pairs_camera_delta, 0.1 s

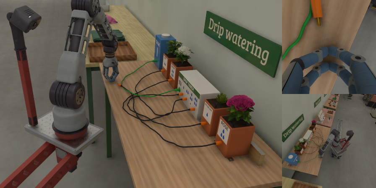R -193 -96 1775, -2 90 44, -84 22 -49, 0, tips 18 -7 145, 18 5 146, -18 5 145, -18 -6 145. Base. Camera 777, 4 -88 -47

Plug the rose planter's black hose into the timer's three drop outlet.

position x=+1 y=-6 z=-4 grip=+4 thumb thumb_x=+0 thumb_y=-7 thumb_z=+0 index index_x=+0 index_y=+7 index_z=+0 middle middle_x=+0 middle_y=+7 middle_z=+0 ring ring_x=+0 ring_y=-7 ring_z=+0 | base forward=+0 left=+0 turn_left=+0.0
